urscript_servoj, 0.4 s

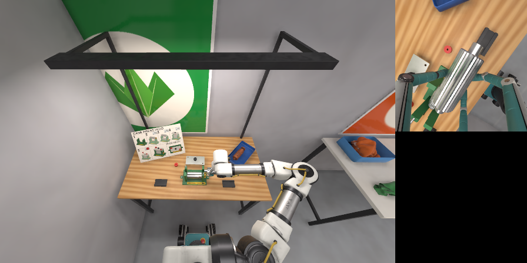R joints 103 50 -106 136 83 -80 -91, 461 -142 187, 14 -1 -99, -99 3 -14, 41, tips 0 -35 199, 16 16 198, -17 17 198. Torso joints 436. Base. Camera 61 -12 1109, 65 -1 -76, -2 -100 -1
servoj([1.8032, 0.8680, -1.8431, 2.3796, 1.4529, -1.4033, -1.5935])
rq_move(195)
set_thumb([0.000, -0.035, 0.199])
set_index([0.016, 0.016, 0.198])
set_middle([-0.017, 0.017, 0.198])
set_torso([0.436])
set_base([0.000, 0.000, 0.0000])

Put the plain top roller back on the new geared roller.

servoj([1.8236, 0.5647, -1.7854, 2.2785, 1.4361, -1.4217, -1.3843])
rq_move(216)
set_thumb([0.000, -0.019, 0.196])
set_index([0.009, 0.006, 0.195])
set_middle([-0.010, 0.006, 0.195])
set_base([0.000, 0.000, 0.0001])
